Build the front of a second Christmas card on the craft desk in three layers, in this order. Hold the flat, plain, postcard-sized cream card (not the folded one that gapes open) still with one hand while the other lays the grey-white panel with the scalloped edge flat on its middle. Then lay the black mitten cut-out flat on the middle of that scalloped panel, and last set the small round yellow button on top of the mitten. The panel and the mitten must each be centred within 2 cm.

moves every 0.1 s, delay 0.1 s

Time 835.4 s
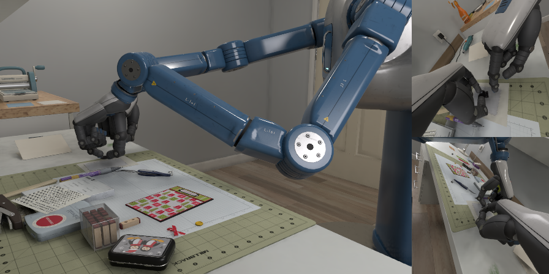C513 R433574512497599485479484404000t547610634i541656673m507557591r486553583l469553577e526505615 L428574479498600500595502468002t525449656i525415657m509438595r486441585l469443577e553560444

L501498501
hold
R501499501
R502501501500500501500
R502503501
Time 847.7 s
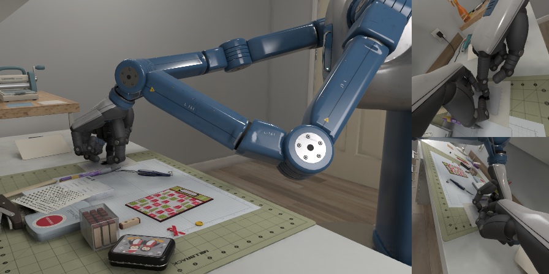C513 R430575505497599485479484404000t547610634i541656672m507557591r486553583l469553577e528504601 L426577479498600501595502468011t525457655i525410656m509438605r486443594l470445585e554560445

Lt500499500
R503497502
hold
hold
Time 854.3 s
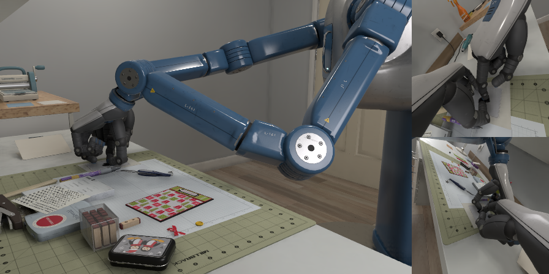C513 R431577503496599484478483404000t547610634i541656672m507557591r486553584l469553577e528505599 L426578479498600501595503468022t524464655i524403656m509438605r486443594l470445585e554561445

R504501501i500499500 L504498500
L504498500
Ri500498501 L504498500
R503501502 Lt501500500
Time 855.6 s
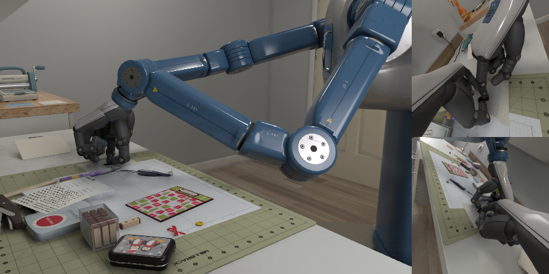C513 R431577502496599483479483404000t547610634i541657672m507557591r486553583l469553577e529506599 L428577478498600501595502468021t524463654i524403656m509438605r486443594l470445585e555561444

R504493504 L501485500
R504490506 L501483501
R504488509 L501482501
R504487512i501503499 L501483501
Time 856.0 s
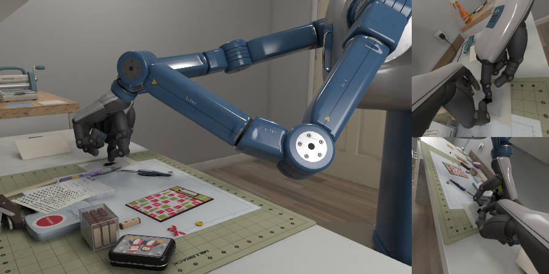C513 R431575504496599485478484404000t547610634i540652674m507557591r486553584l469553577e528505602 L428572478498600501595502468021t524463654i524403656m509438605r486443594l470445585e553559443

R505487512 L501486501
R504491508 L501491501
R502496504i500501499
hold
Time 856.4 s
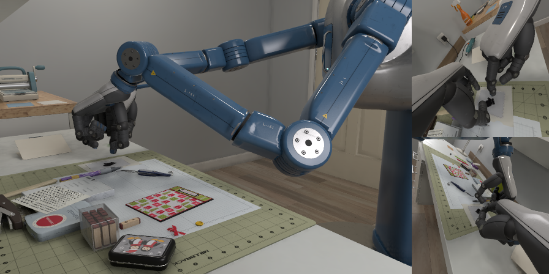C513 R432571508496599485478484404000t547610634i541655673m507557591r486553583l469553577e526504610 L428567479498600500595502468021t524463654i524403656m509438605r486443594l470445585e551557443

L501499500
L501498500t500499500i500501500
R503495503 L506495494t500495500i500504500
R503491505 L511492487i500505500
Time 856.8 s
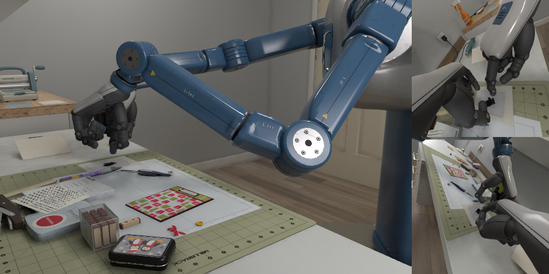C513 R432571507496599485478485404000t547610634i541656672m507557591r486553584l469553577e526504610 L428567478498600501595502468020t524463654i524404656m509438605r486443594l470445585e551557443

R503487507 L518490478i501505500
R504485509 L523489471500499500500i500504500
R504483511 L527489464500497500500t500499500
R505482513e498492512 L531491460500495499500t500501500i500501500
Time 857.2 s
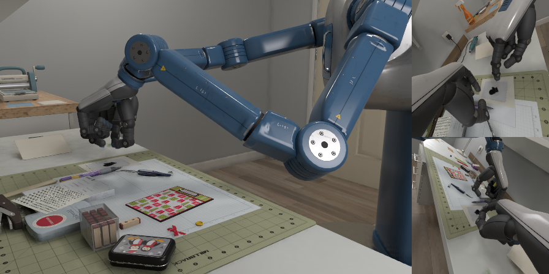C513 R433566510496599485478485404000t547610634i541656672m507557591r486553584l469553577e526503615 L436563467497600500595503469013t524458654i525409657m509438605r486443594l470445585e557557436

R505483515 L533494458500495499500t500500499i501503499m500500498r500500498l500500498
R506485517 L533496458500494499500t500501500i500501500m499500500r499500500l500499500e529502481
R508488518e499494518 L533498458500494499500t500500501r499500500l500500501e529503484
R508489520e499493519 L533499458500494499500t500498501r500500501l500500501
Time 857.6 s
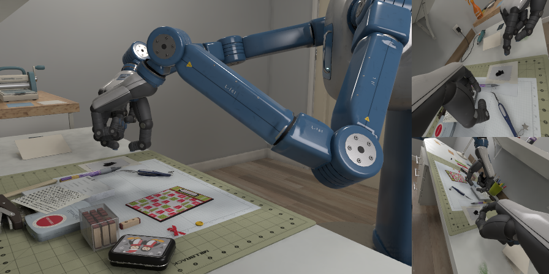C513 R435560517496599485478484404000t547610634i541656672m507557591r486553583l469553577e525500624 L449561449496600501597504477012t524458654i525411656m509438605r486443593l470444584e570558426

R508490520e501495519 L533499458499494499500m500500501
R509492520 L534499458499495498500
R508492520 L534500458500495498500
R508492520 L533500457500494499500
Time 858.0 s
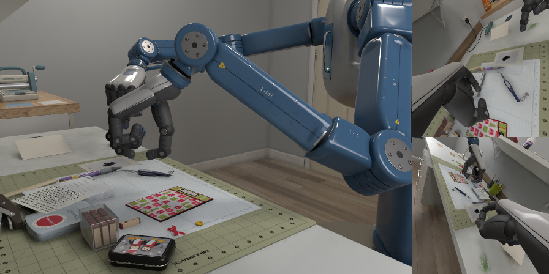C513 R438556525495599485478484404000t547610634i541656672m507557591r486553584l469553577e525497636 L463561430496600500599504485011t524456655i525411657m509438605r486443594l469445585e585559419

R509493520 L533501458499494499500
R509494521 L534501458499494498500
R509494521 L534502458500494498500
R509494520e503499515 L533504458500494499500
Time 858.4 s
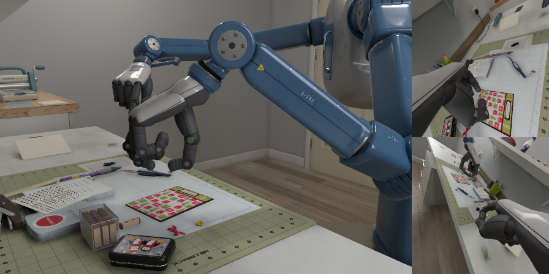C513 R441554533495599485478484404000t547610634i541656672m507557591r486553584l469553577e527496646 L476562412497600501600503494011t524456655i525411657m509438605r486443594l469445585e598560416

R508495519e504497515 L531506460499495499500
R507495518 L529509463499495499500
R507495516 L524513470
R507496513 L518518478
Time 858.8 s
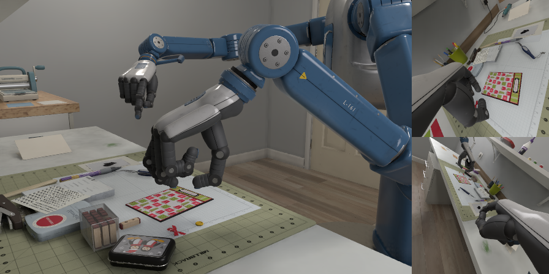C513 R445552541495599485478484404000t547610634i541656672m507557591r486553584l469553577e529495655 L488565395496600501600504501011t524456655i525411657m509438605r486443594l469445585e610562416

R505497511 L512518485
R503497508 L508515490
R502498505 L505508495
R502498502
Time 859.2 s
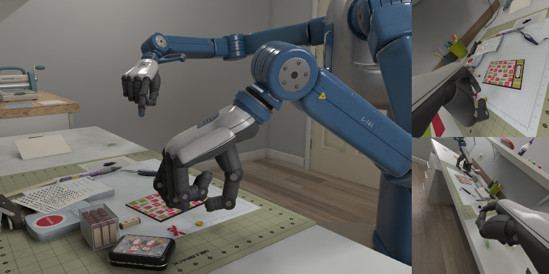C513 R446551545496599485478484404000t547610634i541656672m507557591r486553584l469553577e531495660 L493573389497600501600503502011t524456655i525411657m509438605r486443594l469445585e615564417

hold
hold
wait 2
R501499501
R500499500
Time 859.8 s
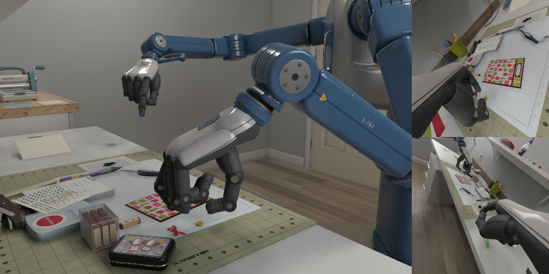C513 R446551545496599485479485404000t547610634i541656672m507557591r486553584l469553577e531495660 L493573388497600500600503502011t524456655i525411657m509438605r486443594l469445585e616564417

hold
hold
hold
L501499501
R501499501 L501501501
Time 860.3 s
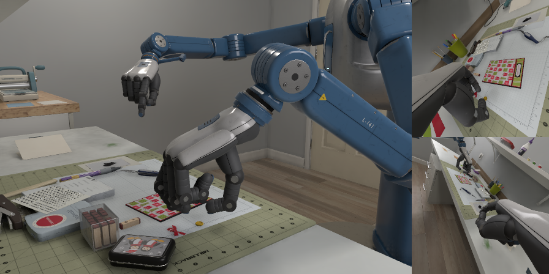C513 R446551545496599485479485404000t547610634i541656672m507557591r486553584l469553577e531495660 L493573388497600500600503502011t524456655i525411657m509438605r486443594l469445585e615564417

L502503501
R501499501 L502503501
L502503501
L502503501500499499500
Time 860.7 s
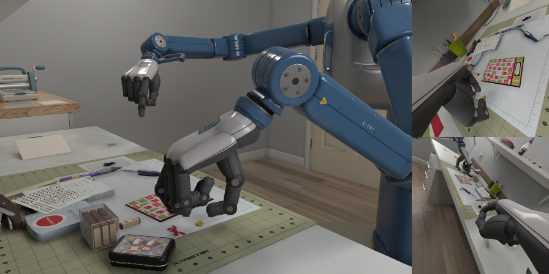C513 R446551545496599485479485404000t547610634i541656672m507557591r486553584l469553577e531495660 L493575389497600500600503502011t524456655i525411657m509438605r486443594l469445585e616564418

L502503501
L501503500
L501503500
L501503501
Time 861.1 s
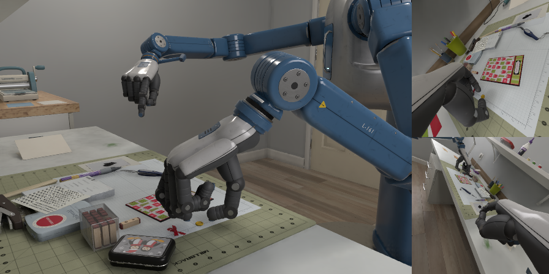C513 R446551545496599485479485404000t547610634i541656672m507557591r486553584l469553577e531495660 L493577388498600500600502503011t524456655i525411657m509438605r486443594l469445585e616565418

L501503501
L501503501
L501503500
L501503500
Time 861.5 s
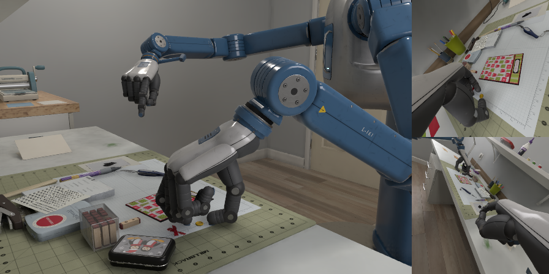C513 R446551545496599485479485404000t547610634i541656672m507557591r486553584l469553577e531495660 L493579389498600500600502503011t524456655i525411656m509438605r486443594l469445585e617565419

L501498501
Li500499500
hold
hold
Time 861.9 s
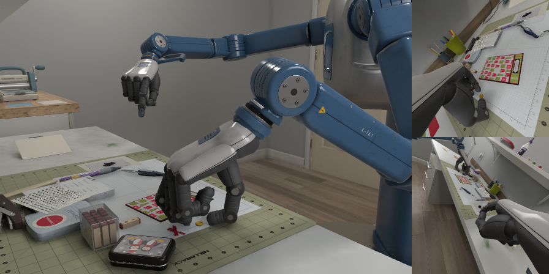C513 R446551545496599485479485404000t547610634i541656672m507557591r486553584l469553577e531495660 L493579389498600500600502503011t525456655i525410656m509438606r486443594l469445585e617565419

hold
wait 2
Lt500498500i500502500
L501498500t500495500i500504500
Li500504500
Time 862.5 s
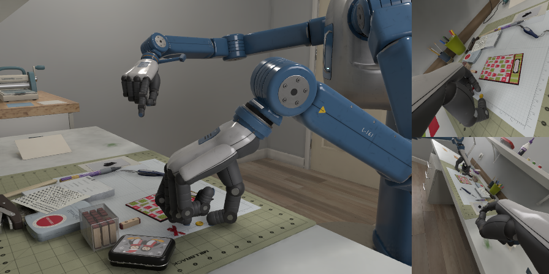C513 R446551545496599485479485404000t547610634i541656672m507557591r486553584l469553577e531495660 L493579389498600500600502503009t525455655i525411656m509438606r486443594l469445585e617565419

Li500505500
Lt500498500i501505500
Lt500498500i501505500
Lt500497500i501505500
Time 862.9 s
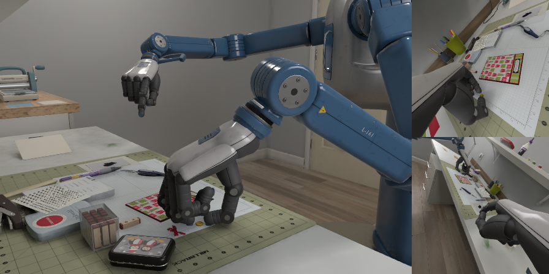C513 R446551545496599485479485404000t547610634i541656672m507557591r486553584l469553577e531495660 L493579389498600500600502503002t525451655i526416657m509438605r486443594l469445585e617565419

Lt500497500i500505500
Lt500496500i500505500
Lt500496500i500505500
Lt500499499i500502499r500500499
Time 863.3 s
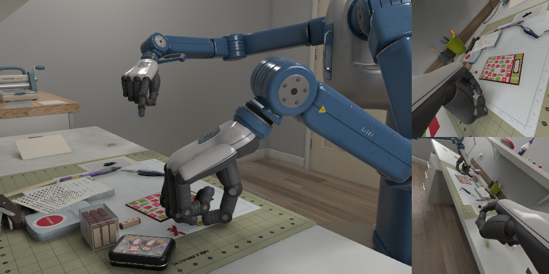C513 R446551545496599485479485404000t547610634i541656672m507557591r486553584l469553577e531495660 L493578389498600500600502503000t524448655i526420657m509438605r486443594l469445585e617565419

Lt501497498i501504498m500500496r500499496l501500497
Li501505498m500501495r500500496l501499496
Lt500496498m500500495r500500496
Lm500500496r500500496l501499496
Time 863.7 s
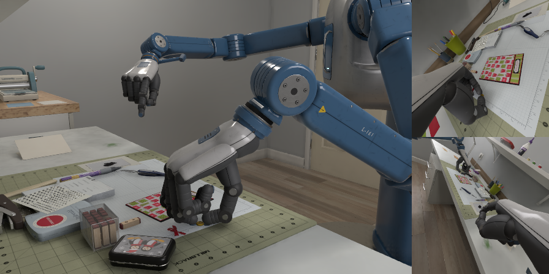C513 R446551545496599485479485404000t547610634i541656672m507557591r486553584l469553577e531495660 L493578389498600500600502503000t525448655i526421657m509439601r486443590l470444581e617565419

hold
Lm500499497r500499497l500499497
hold
L502498501
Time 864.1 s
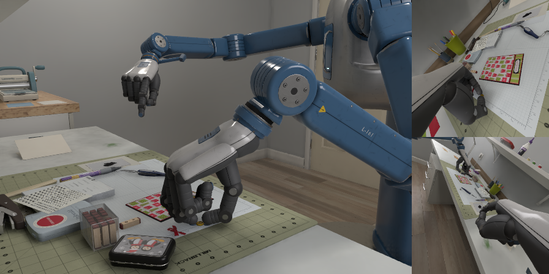C513 R446551545496599485479485404000t547610634i541656672m507557591r486553584l469553577e531495660 L493578389498600500600502503000t524448655i526421658m509438597r486442586l470443578e617565419

L502494501
L501488501499501500500
L501481501
L498477505500501500500
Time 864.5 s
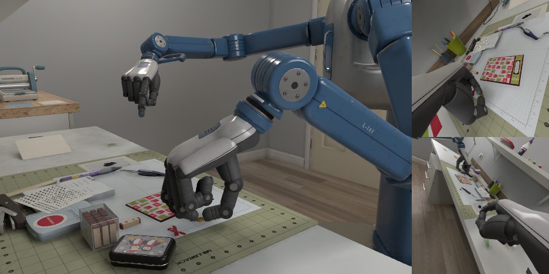C513 R446551545496599485479485404000t547610634i541656672m507557591r486553584l469553577e531495660 L493575389498600499600502502000t524448655i526421658m509437596r486442586l469442577e617565418

L492476513
L484479524500502500500
L477485534500502500500
L472489540500502500500
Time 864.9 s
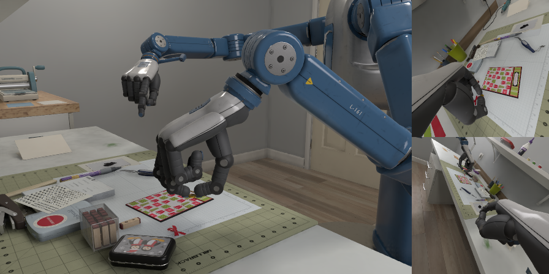C513 R446551545496599485478485404000t547610634i541656672m507557591r486553584l469553577e531495660 L488567396498600500600502500000t524448655i526421658m509437596r486442586l469442577e612562415

L471492542500502501500
L471494543500502501500
L471496543501502501500
L470496543501502501500e469502509
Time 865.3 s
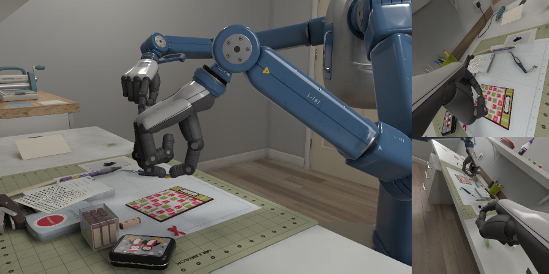C513 R446551545496599485479485404000t547610634i541656672m507557591r486553584l469553577e531495660 L476564414499600499600501497000t524448655i526421658m509437596r486442586l469442577e602560415

L470497542500502501500e468503512
L471498543500502501500
L471498543501502502500
L471499543501502502500
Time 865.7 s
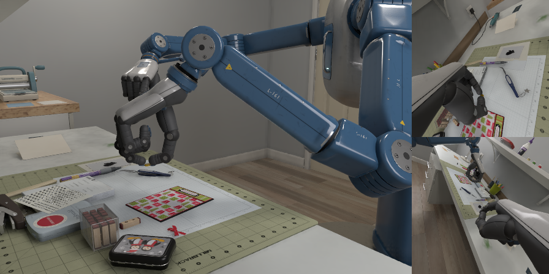C513 R446551545496599485479485404000t547610634i541656672m507557591r486553584l469553577e531495660 L463564432499600499600501494000t524448655i526421658m509437596r486442586l469442577e588560419

L470499543501502501500
L470500543501502501500
L470500543500502502500
L471501543500502502500
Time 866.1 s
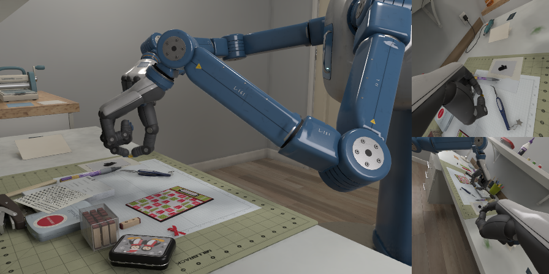C513 R446551545496599485479485404000t547610634i541656672m507557591r486553584l469553577e531495660 L450564451499600499600501492000t524448655i526421658m509437596r486442586l469442577e574560426

L471501543501502502500
L471502541501502502500
L473504539501502501500e473503529
L478508532
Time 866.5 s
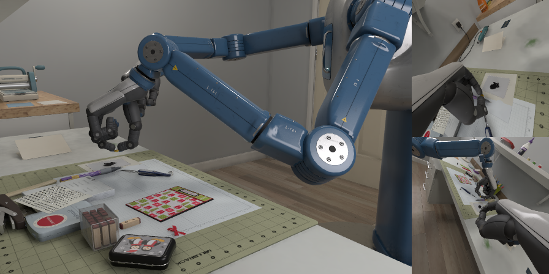C513 R446551545496599485479485404000t547610634i541656672m507557591r486553584l469553577e531495660 L437565468499600500599501489000t524448655i526421658m509437596r486442586l469442577e561560435

L485513524
L491516515500500502500
L497516506
L501513502
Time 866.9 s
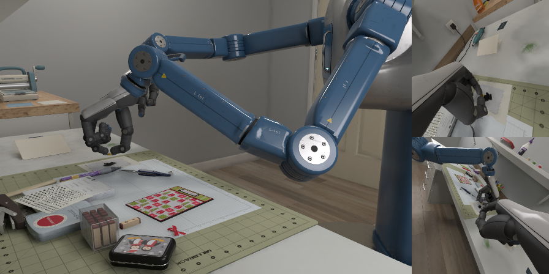C513 R446551545496599485479485404000t547610634i541656672m507557591r486553584l469553577e531495660 L431571477498600500599502488000t524448655i526421658m509437596r486442586l469442577e555561444

hold
hold
hold
L501500500
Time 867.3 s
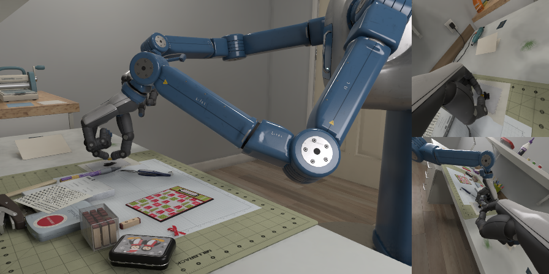C513 R446551545496599485478485404000t547610634i541656672m507557591r486553584l469553577e531495660 L431574478498600500599502488000t524448655i526421658m509437596r486442586l469442577e557563444

L500501500
L499502499
L499503499
L500503500
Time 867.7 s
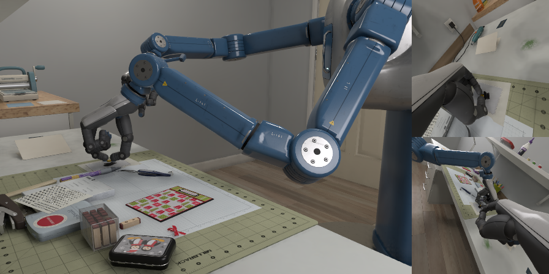C513 R446551545496599485479485404000t547610634i541656672m507557591r486553584l469553577e531495660 L431575477498600500599502488000t524448655i526421658m509437596r486442586l469442577e557563444

L500502500501500500500
L501502500
L501502500
L501503501
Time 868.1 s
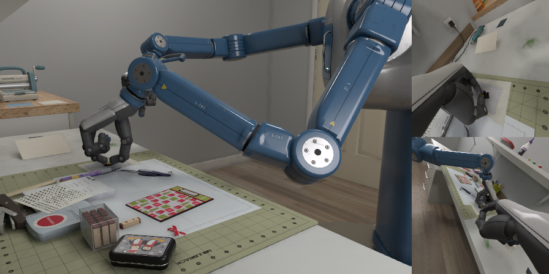C513 R446551545496599485479485404000t547610634i541656672m507557591r486553584l469553577e531495660 L430577477498600501599502488000t524448655i526421658m509437596r486442586l469442577e558563444

L501503501
L501498501
hold
hold
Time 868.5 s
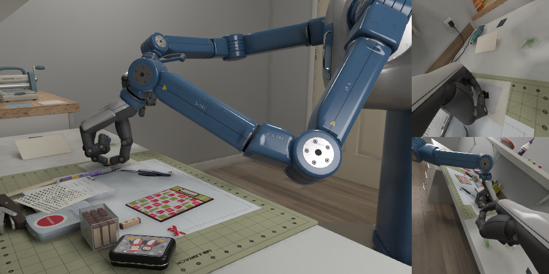C513 R446551545496599485479485404000t547610634i541656672m507557591r486553584l469553577e531495660 L430577477498600501599502488000t524449655i526421658m509437596r486442586l469442577e558563444

hold
hold
hold
Lt500497499i500502499m500500499
L501498501t500499500i500501500m500500499
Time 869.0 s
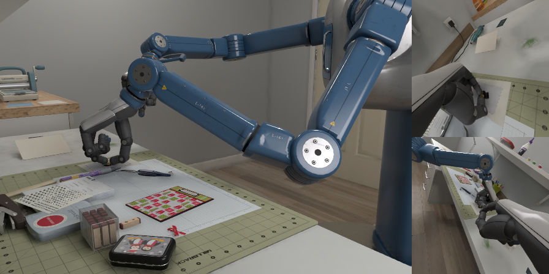C513 R446551545496599485479485404000t547610634i541656672m507557591r486553584l469553577e531495660 L430577477498600501599502488000t524449655i526421658m509437596r486442586l469442577e558563444

Lt500501500i500499500m500500501
Lm500500501
Lt500502500i500498500
Lt500504499i499494499m500500503r500500503l500501502
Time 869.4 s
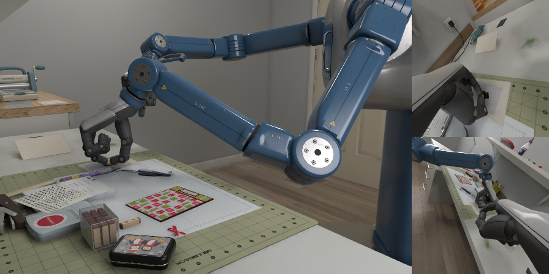C513 R446551545496599485479485404000t547610634i541656672m507557591r486553584l469553577e531495660 L430577477498600501599502488000t524449655i526421658m509437597r486442586l469442577e558563444

Lt501506499i499492499m500502505r500502504
Lt500504499i499494499m500502505r500502504l500501502
Lt500501500m500501504r500500503l500500502
Lt500499500m500499503r500500503l500500502
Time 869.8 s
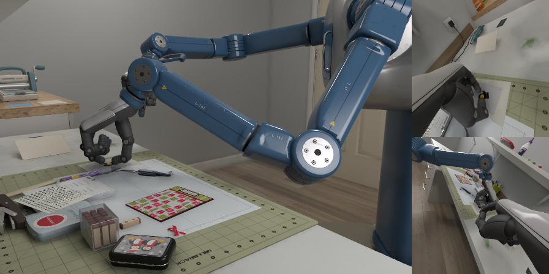C513 R446551545496599485479485404000t547610634i541656672m507557591r486553584l469553577e531495660 L430577477498600501599502488007t524455654i525413657m509439601r486444589l469444579e558563444

Li500501500l501500502
Li500501500m500499502r500500502l501500502
Ll500500502
Ll500500502
Ll500501502
Ll501501501
hold
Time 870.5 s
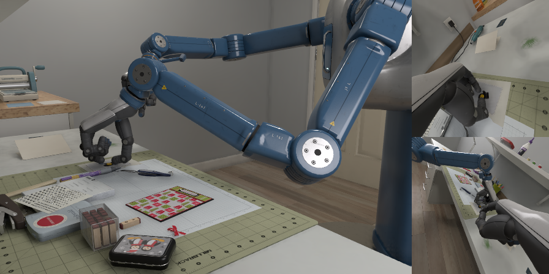C513 R446551545496599485479485404000t547610634i541656672m507557591r486553584l469553577e531495660 L430577477498600501599502488007t524454654i525413657m509438605r486443593l470445584e558563444

hold
L501494500t500503500i499497500
L502489500t500506500i499494500
L501483501t500509501i499491500
L501478501t499511502i499490500
L502470501t498511505i498490504
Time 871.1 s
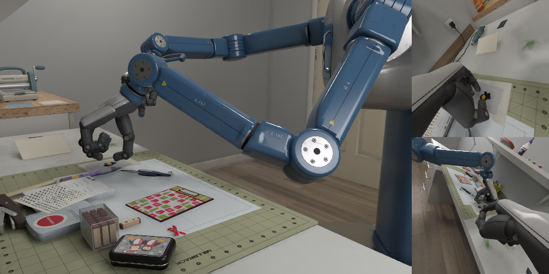C513 R446551545496599485479485404000t547610634i541656672m507557591r486553584l469553577e531495660 L430574477498600501599502488016t524460655i524407657m509438605r486443593l470445584e557562444

L505464500t495510510i498490510
L516460498t496509514i498492514
L528459495t500505513i499492515
L538464492t503508510i500494509
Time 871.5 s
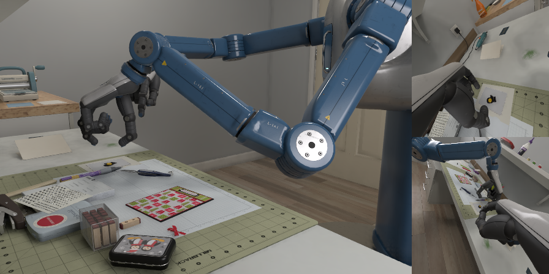C513 R446551545496599485479485404000t547610634i541656672m507557591r486553584l469553577e531495660 L433560476497600501599503488037t520474666i521392668m509438605r486443593l470445584e553558442

L544470490t503509505i500490505
L547475490t502508502
L548478490t501506501
L546481490
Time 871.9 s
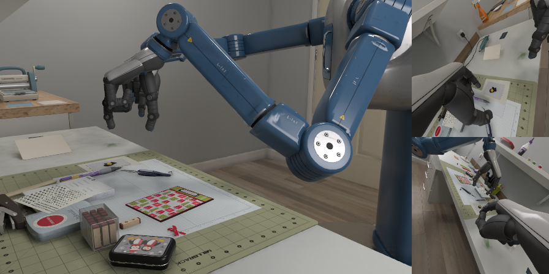C513 R446551545496599485479485404000t547610634i541656672m507557591r486553584l469553577e531495660 L451546472496600501599504488053t523484676i521381678m509438605r486443593l470445584e560558434

L543483491t498502500e518494479
L538485492e520483467
L532487493e521475461
L524490495e515480471
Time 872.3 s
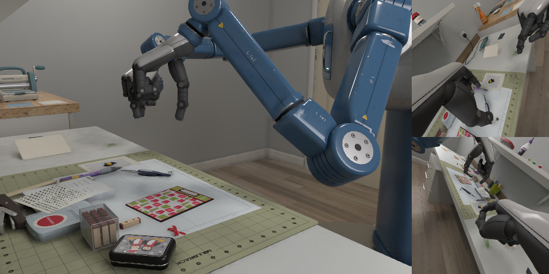C513 R446551545496599485479484404000t547610634i541656672m507557591r486553584l469553577e531495660 L468539468496600501599504488057t522488677i521380678m509438605r486443593l470445584e570556424

L517492497e510485480
L509495499e505490489
L504498500
hold
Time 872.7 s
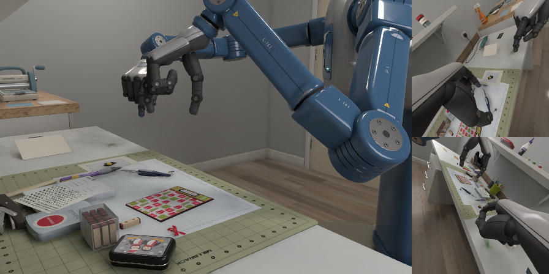C513 R446551545496599485478485404000t547610634i541656672m507557591r486553584l469553577e531495660 L476536466497600501599503488057t522488677i521380678m509438605r486443593l470445584e576549414

hold
hold
hold
hold
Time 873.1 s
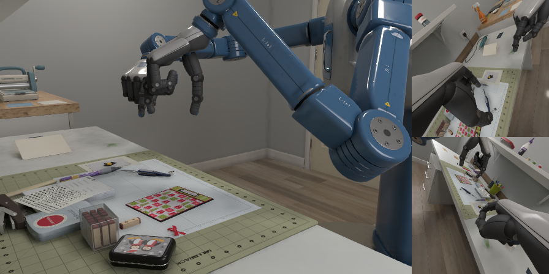C513 R446551545496599485479485404000t547610634i541656672m507557591r486553584l469553577e531495660 L476537466498600501599502488057t522488677i521380678m509438605r486443593l470445584e576549414

hold
hold
hold
hold
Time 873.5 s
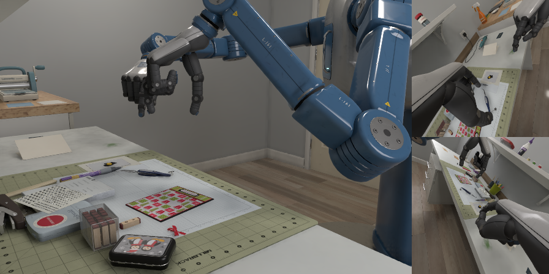C513 R446551545496599485479485404000t547610634i541656672m507557591r486553584l469553577e531495660 L476537466498600501599502488057t522488677i521380678m509438605r486443593l470445584e576549414

hold
